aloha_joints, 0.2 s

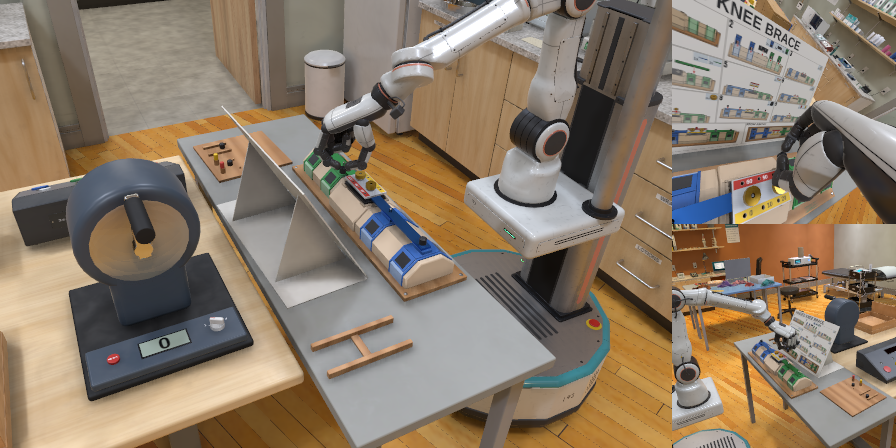R joints 0 -4 117 -46 45 45, 598 -58 126, 3 0 -100, 82 -57 3, 0, tips 24 51 155, 26 81 157, 10 64 89, -14 61 80, -32 60 72. Torso joints 321. Base. Camera 1107 1013 825, -34 -73 -59, -91 41 2
[-0.002, -0.071, 2.041, -0.797, 0.783, 0.794, 0.00, 0.024, 0.051, 0.155, 0.026, 0.081, 0.157, 0.010, 0.064, 0.089, -0.014, 0.061, 0.080, -0.032, 0.060, 0.072, 0.321, 0.000, 0.000, 0.000]

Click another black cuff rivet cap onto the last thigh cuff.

[-0.120, -0.102, 2.069, -0.852, 0.866, 0.885, 0.00, 0.025, 0.058, 0.152, 0.027, 0.074, 0.154, 0.010, 0.064, 0.089, -0.015, 0.061, 0.080, -0.031, 0.060, 0.072, 0.321, 0.000, 0.000, 0.000]
